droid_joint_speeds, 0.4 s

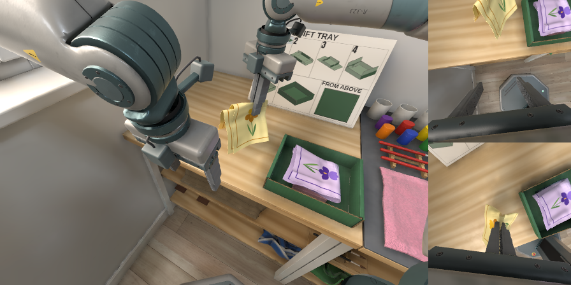R joints 117 43 -100 111 -70 89 -40, 545 -206 142, 4 3 -100, -96 -29 -5, 3. L joints 130 17 -98 137 -73 63 -102, 359 -12 132, 18 -16 -97, -63 -78 1, 90. Torso joints 498. Base. Head -10 45. Camera 135 -15 445, 69 -12 -71, -17 -98 0

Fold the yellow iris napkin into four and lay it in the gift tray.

[-0.03, 0.21, 0.07, 0.22, -0.05, -0.05, -0.54, 1.00, 0.00, 0.00, 0.00, 0.00, 0.00, 0.00, 0.00, 0.29, 0.000, 0.000, 0.000, 0.000, 0.00, 0.00]
